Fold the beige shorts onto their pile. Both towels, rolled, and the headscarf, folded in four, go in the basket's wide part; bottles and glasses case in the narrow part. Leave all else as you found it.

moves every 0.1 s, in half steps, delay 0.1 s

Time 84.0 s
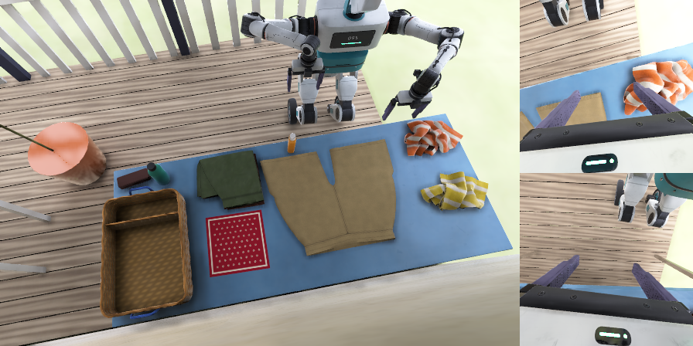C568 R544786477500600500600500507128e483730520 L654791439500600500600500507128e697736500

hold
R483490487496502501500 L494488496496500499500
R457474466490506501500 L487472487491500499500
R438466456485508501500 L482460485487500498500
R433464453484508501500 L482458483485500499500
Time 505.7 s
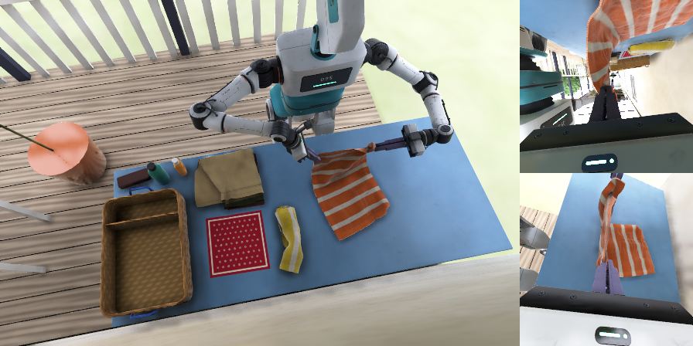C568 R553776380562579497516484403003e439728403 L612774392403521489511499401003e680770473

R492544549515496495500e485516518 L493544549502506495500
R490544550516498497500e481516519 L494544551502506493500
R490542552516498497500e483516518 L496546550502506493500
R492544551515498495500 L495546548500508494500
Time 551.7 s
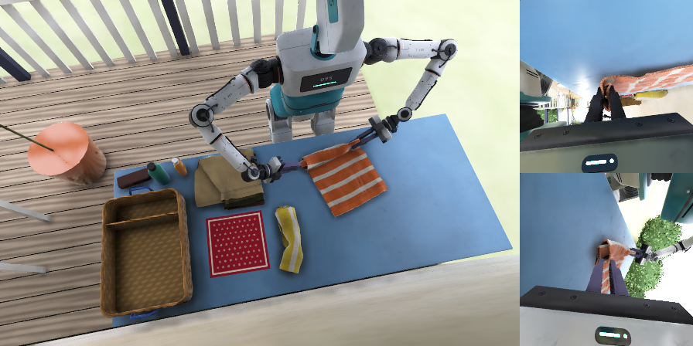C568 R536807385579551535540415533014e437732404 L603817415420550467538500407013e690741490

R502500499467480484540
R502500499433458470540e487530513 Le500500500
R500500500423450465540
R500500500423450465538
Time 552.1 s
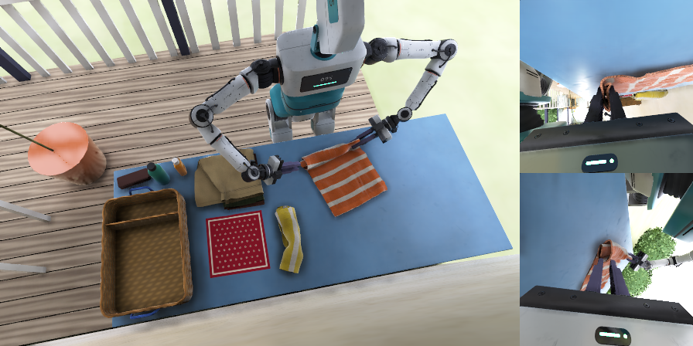C568 R536807385579550535518426565037e436736406 L603817415420550467538500407013e690741490

R500500500421450466500
R500500500420450464500
R500500500420450464500
R500500500421452466500
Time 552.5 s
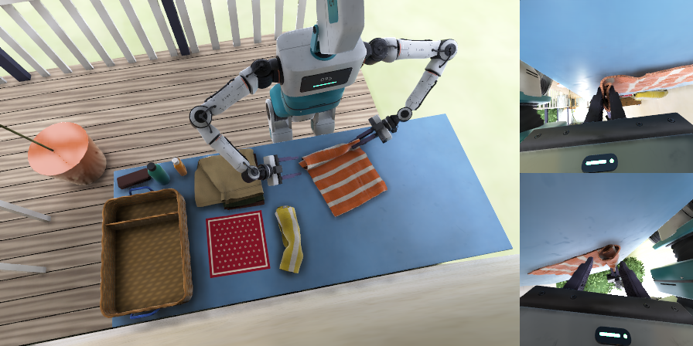C568 R536807385579550535472478594064e435740408 L603817415420550467538500407013e690741490

R500500500423452465500
R500500500423450465500
R500500500420450464500e499506503
R500500500420450464500
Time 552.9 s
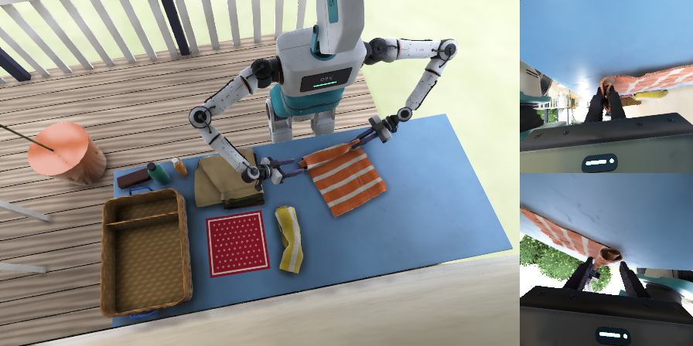C568 R536807385579550535443542570064e434742409 L603817415420550467538500407013e690741490

R500500500421450466500
R500500500421450466500
R500500500420450464500
R500500500420450464500
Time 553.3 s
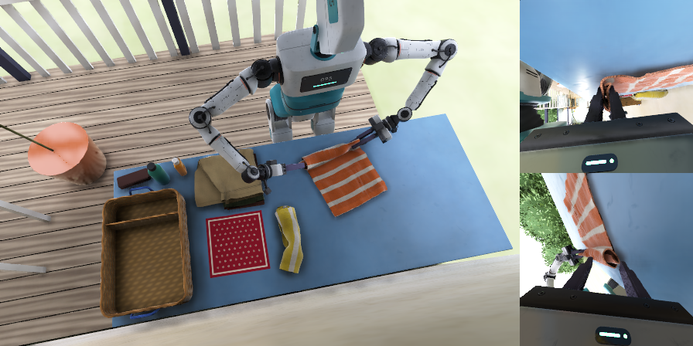C568 R536807385579550535444583508064e433745410 L603817415420550467538500407013e690741490

R500500500423450465500
R500500500423450465500
R500500500421450466500e499504503
R500500500421450466500
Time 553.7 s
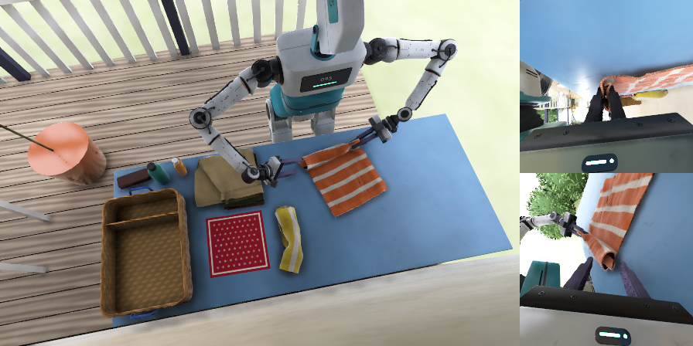C568 R536807385579550536477578442064e433747411 L603817415420550467538500407013e690741490

R500500500420450464500
R500502500422450463500
R500500500423450465500
R502500499426454468500
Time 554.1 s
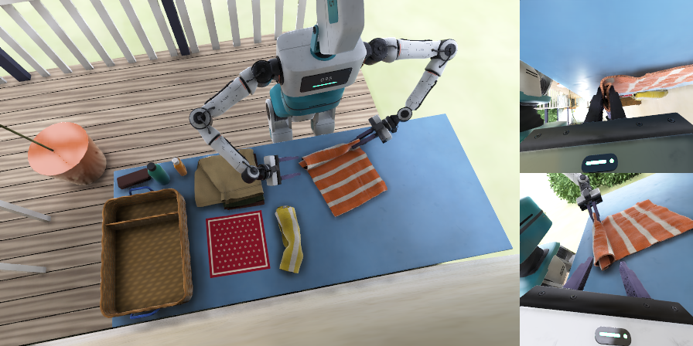C568 R536808385579550536523530407064e433750412 L603817415420550467538500407013e690741490

R500500500453470480500
R500500500
hold
hold
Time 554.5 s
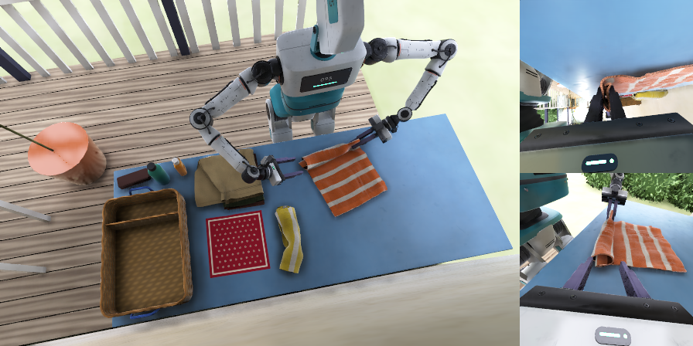C568 R536807385579551536541500409064e433750412 L603817415420550467538500407013e690741490

R517504511500502500528
R532506525500504500500
R538508529500506500500e501496497
R536508526e501500497
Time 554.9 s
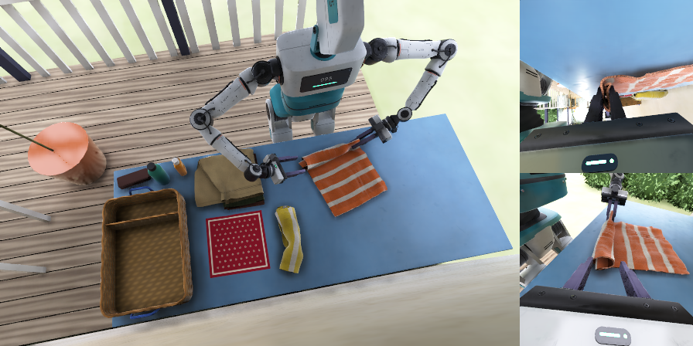C568 R541808389579551534540500408079e433750412 L603817415420550467538500407013e690741490

R530514519e508510493
R526522514502502499500
R523526511
R523526511500500500500
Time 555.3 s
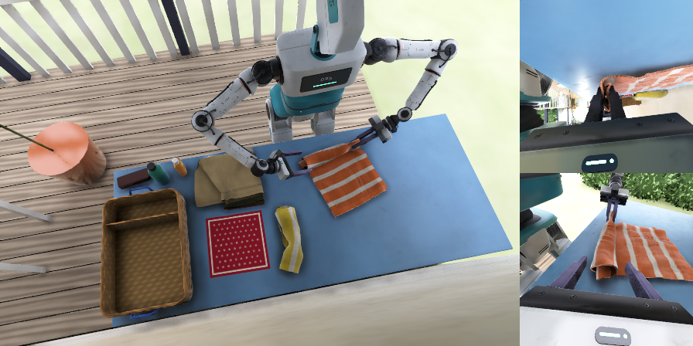C568 R547812393580550533538500407092e435753410 L603817415420550467538500407013e690741490

R522526509
R520522510
R513514506
hold
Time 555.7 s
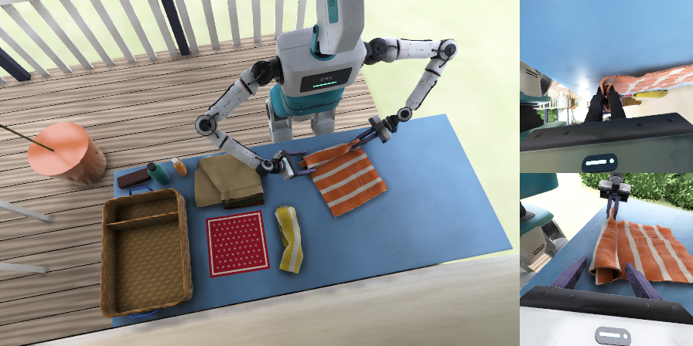C568 R552817395580550533538500407092e438756409 L603817415420550467538500407013e690741490

hold
hold
R500500500500500500461
hold
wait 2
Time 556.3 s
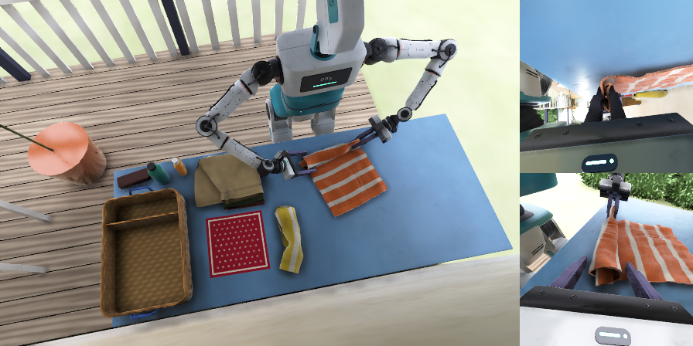C568 R552818395580550533538500407091e438756409 L603817415420550467538500407013e690741490

hold
hold
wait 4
R499498498500500500490
R499498498500500500490
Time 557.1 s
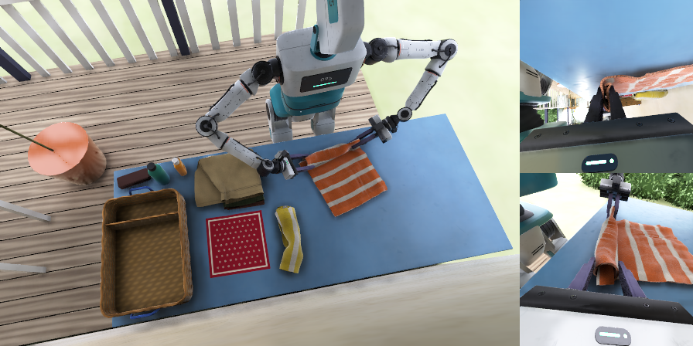C568 R552818395580550533538500407053e438756409 L603817415420550467538500407013e690741490

R500498500500500500490
hold
R500500500500500500490
R499500498500500500490
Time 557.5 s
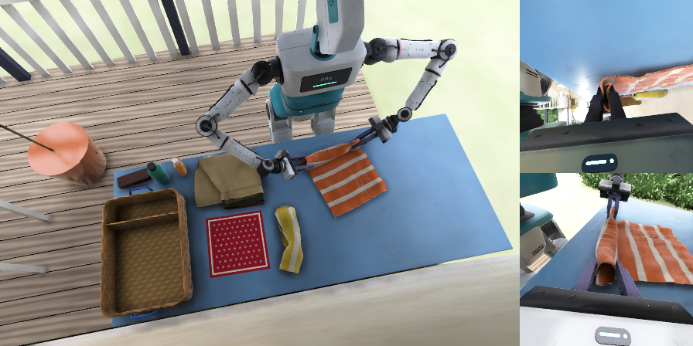C568 R552817395580550533538500407044e438756409 L603817415420550467538500407013e690741490

R500500500500500500490
R500500500500500500490
R500502500500500500490
R500502500500500500490
